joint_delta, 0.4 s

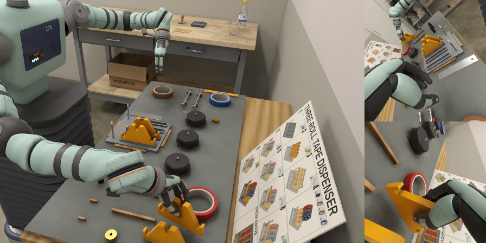R joints 57 44 -20 48 104 -74 -73, 684 -345 85, 46 -12 -88, 24 97 0, 9, tips 13 27 104, 20 49 106, 5 49 105. L joints 35 72 -17 115 125 -86 -6, 431 252 174, 0 0 -100, -32 95 0, 22, tips 13 -22 105, 20 -56 105, 5 -57 105. Torso joints 236. Base. Camera 775 -786 621, -18 82 -54, 97 25 5

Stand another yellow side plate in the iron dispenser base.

R438549461774446502707491t501512496i499494498m500494498 L500500500499500500500501t500500500i500500500m500500500 B500500500
